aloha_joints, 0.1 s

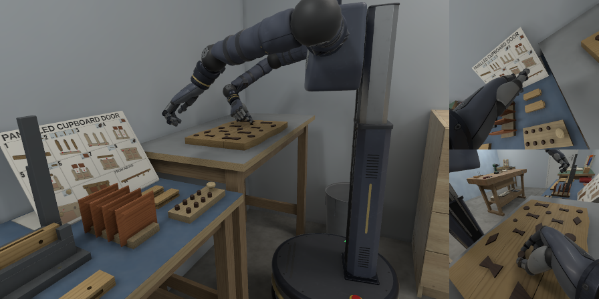R joints 80 46 -110 84 142 -72 -59, 394 -177 887, -64 3 -77, 2 100 1, 5, tips 15 33 124, 15 61 125, 6 45 64, -10 42 57, -22 41 52. L joints 61 89 -72 122 58 -52 44, 467 385 973, 0 0 -100, -100 0 0, 0, tips 64 -96 80, 23 -81 105, 5 -84 111, -13 -78 106, -32 -69 91. Torso joints 723. Base. Camera 92 1173 1133, 30 -91 -27, -95 -30 -5
[1.064, 1.545, -1.249, 2.133, 1.018, -0.912, 0.774, 0.00, 0.064, -0.096, 0.080, 0.023, -0.081, 0.105, 0.005, -0.084, 0.111, -0.013, -0.078, 0.106, -0.032, -0.069, 0.091, 1.392, 0.800, -1.926, 1.464, 2.480, -1.257, -1.021, 0.05, 0.015, 0.033, 0.124, 0.015, 0.061, 0.125, 0.006, 0.045, 0.064, -0.010, 0.042, 0.057, -0.022, 0.041, 0.052, 0.723, 0.000, 0.000, 0.000]

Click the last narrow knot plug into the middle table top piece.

[1.064, 1.545, -1.249, 2.134, 1.017, -0.912, 0.775, 0.00, 0.064, -0.097, 0.079, 0.023, -0.081, 0.105, 0.004, -0.084, 0.111, -0.013, -0.078, 0.106, -0.032, -0.069, 0.092, 1.388, 0.801, -1.926, 1.463, 2.480, -1.256, -1.023, 0.00, 0.015, 0.040, 0.122, 0.017, 0.055, 0.124, 0.006, 0.045, 0.064, -0.010, 0.043, 0.057, -0.021, 0.041, 0.052, 0.723, 0.000, 0.000, 0.000]
